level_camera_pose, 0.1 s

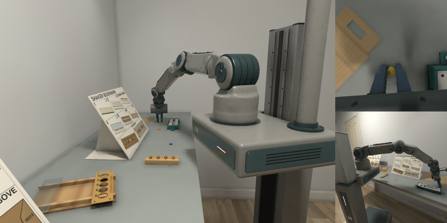R -62 347 1404, 1 93 37, 100 1 -3, 15. Base. Camera 362, -1 20 98, 100 3 0
R484587601501593537600501497015 B500500500

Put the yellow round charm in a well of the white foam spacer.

R485584601501593537600501497013
